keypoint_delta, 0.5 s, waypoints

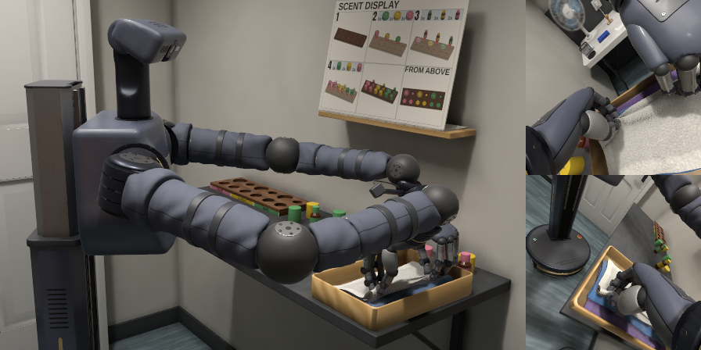R 236 484 1055, 0 100 0, -59 0 80, 1, tips 16 43 122, 22 59 125, 4 59 124, -12 56 122, -27 57 109. L 360 484 1148, -1 100 0, -60 0 80, 1, tips 16 -42 122, 21 -59 126, 3 -56 125, -13 -52 121, -28 -54 109. Base. Camera 1342, 0 24 97, 100 -1 0

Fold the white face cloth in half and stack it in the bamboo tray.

R502499498497500504502500497t500508497i499492498m500498499r500499500l500500500 L500500500505499496499499503t499495498i500507497m501502499r500499500l500498500 B500500500
